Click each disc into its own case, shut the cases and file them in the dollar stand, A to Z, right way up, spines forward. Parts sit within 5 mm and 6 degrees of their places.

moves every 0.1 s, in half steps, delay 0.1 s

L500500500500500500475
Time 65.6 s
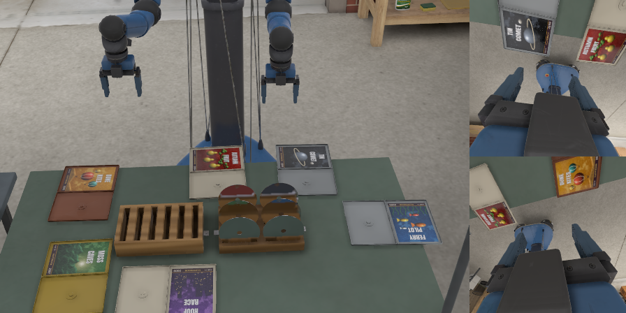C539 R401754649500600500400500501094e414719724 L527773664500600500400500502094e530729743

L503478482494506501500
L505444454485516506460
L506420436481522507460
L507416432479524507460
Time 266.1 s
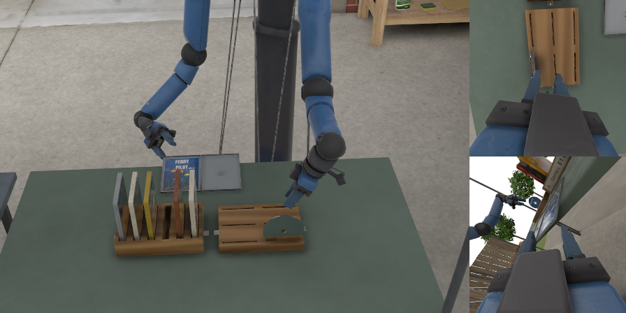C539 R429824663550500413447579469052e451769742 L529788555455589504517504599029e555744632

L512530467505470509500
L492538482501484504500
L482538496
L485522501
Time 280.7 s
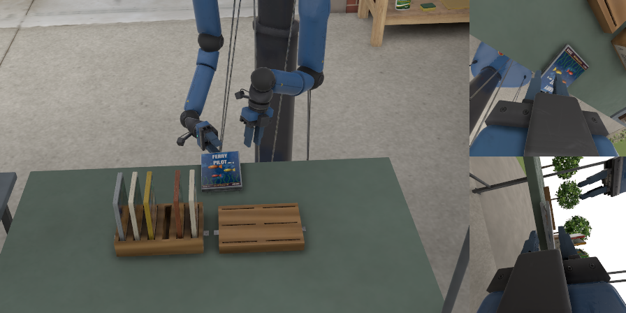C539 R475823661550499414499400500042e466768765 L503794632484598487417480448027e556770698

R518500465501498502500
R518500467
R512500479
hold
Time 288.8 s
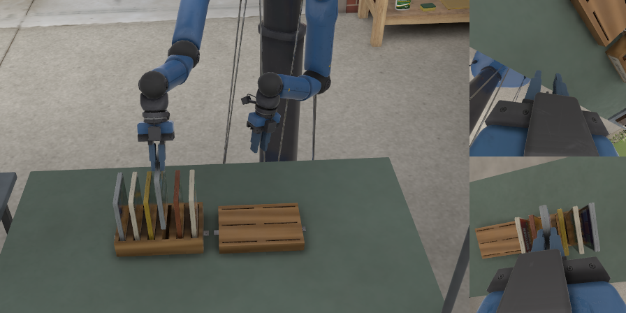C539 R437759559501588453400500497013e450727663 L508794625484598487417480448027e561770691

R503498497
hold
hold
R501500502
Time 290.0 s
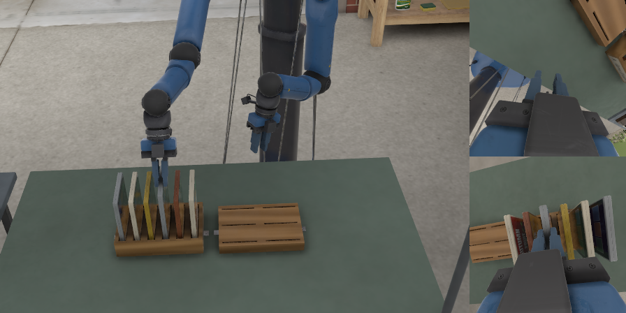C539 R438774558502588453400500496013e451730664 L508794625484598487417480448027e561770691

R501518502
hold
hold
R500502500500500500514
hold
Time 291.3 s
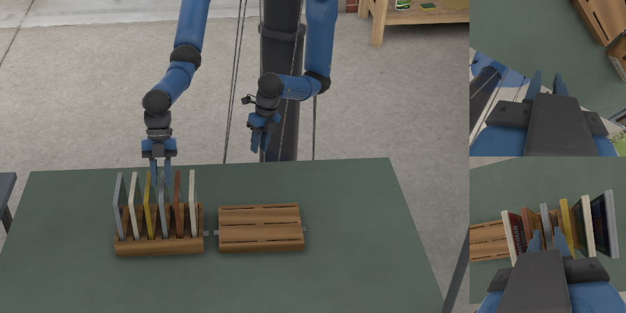C539 R438772561502588453400500496027e451733666 L508794625484598487417480448027e561770691

R497448568502500499533
R498458577
R498466583
R498470583
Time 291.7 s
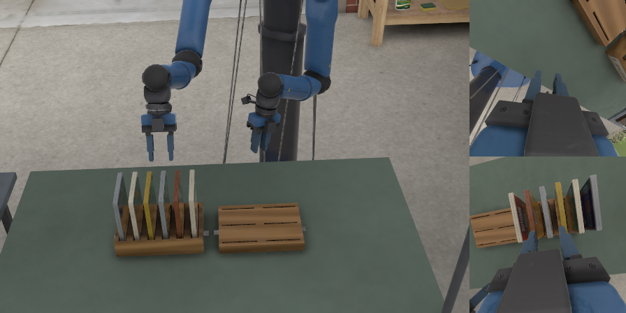C539 R438762577502588453400500496052e451742674 L508794625484598487417480448027e561770691

R498476564
R500490532
R501498508
hold
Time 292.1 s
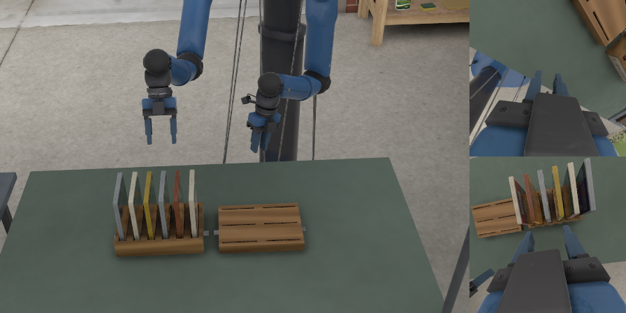C539 R437758588502588453400500496060e451748681 L508794625484598487417480448027e561770691

hold
hold
hold
hold
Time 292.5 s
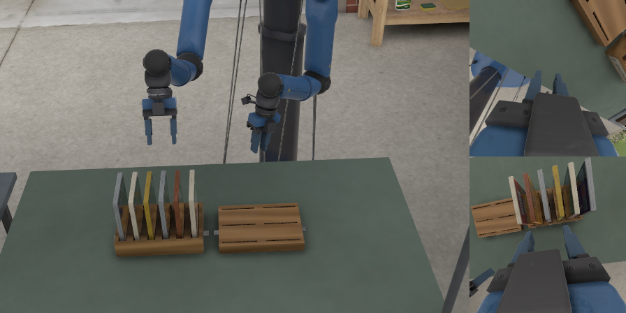C539 R437758587502588453400500496060e451748681 L508794625484598487417480448027e561770691

hold
hold
hold
hold
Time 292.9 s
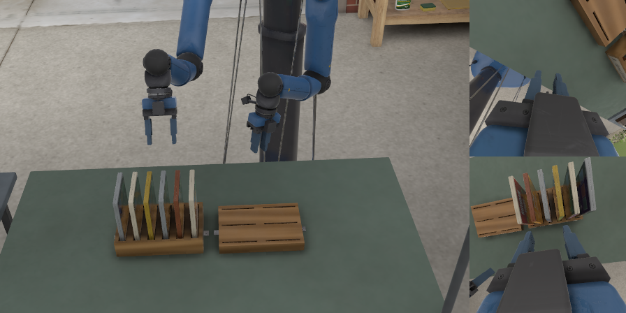C539 R437758587502588453400500496060e451748681 L508794625484598487417480448027e561770691

hold
hold
hold
hold
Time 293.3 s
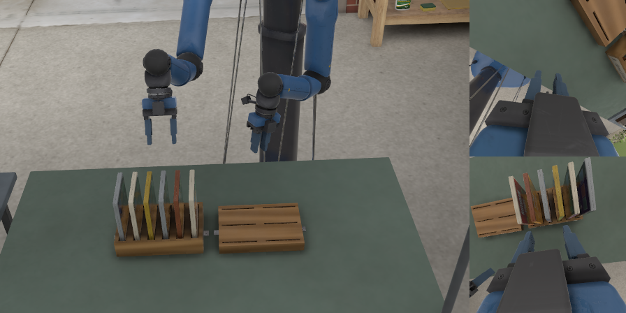C539 R437758587502588453400500496060e451748681 L508794625484598487417480448027e561770691

done
